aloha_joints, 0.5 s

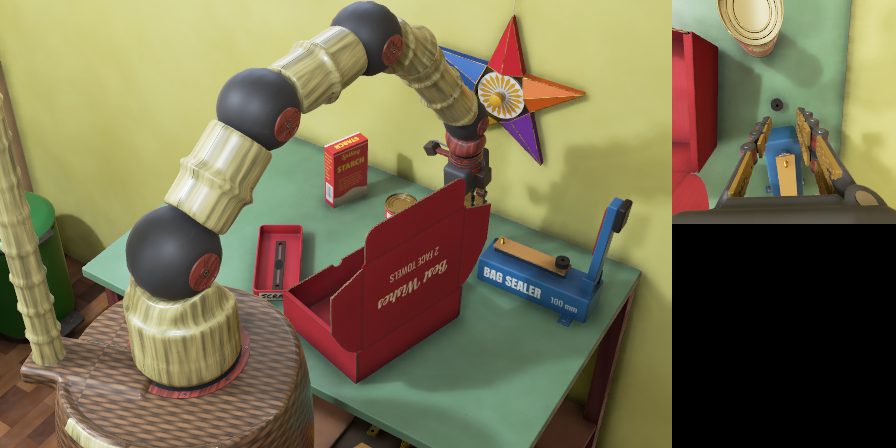R joints 27 51 26 64 0 30 86, 696 -335 102, 14 -7 -99, 91 -38 15, 40. Torso joints 456. Base. Camera -898 -463 1425, 74 19 -64, 24 -97 -1
[0.468, 0.889, 0.446, 1.116, 0.003, 0.531, 1.499, 0.31, 0.456, 0.000, 0.000, 0.000]

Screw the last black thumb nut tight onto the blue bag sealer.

[0.458, 1.079, 0.362, 0.951, 0.008, 0.745, 1.329, 0.31, 0.456, 0.000, 0.000, 0.000]
